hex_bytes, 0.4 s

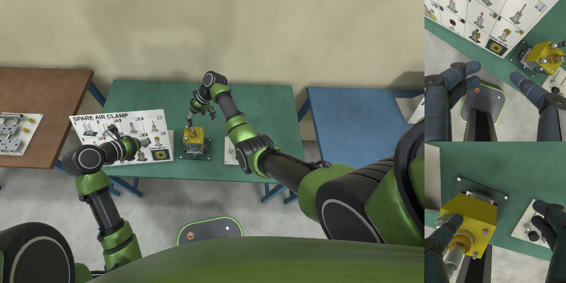R -54 810 523, 0 100 0, 91 0 41, 95, tips 0 -54 147, 12 58 147, -12 58 147. L -274 660 300, -6 92 40, 88 -14 46, 39, tips 0 29 146, 12 -27 146, -12 -28 146. Base. Camera 1001, 0 89 45, 100 0 0

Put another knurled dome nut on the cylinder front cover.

7A47E87F780080080034C8007CC7F08008008008008008007F97FF7F9800800800AF0800800800800800800800800800800800800
